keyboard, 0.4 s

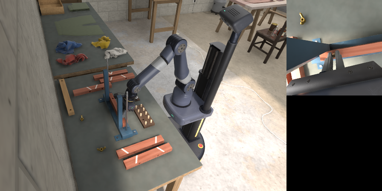R -70 924 839, -30 94 -17, -51 0 86, 11. Base. Camera 1789, 5 67 75, 100 -7 0

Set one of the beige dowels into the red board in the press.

> f4 x11
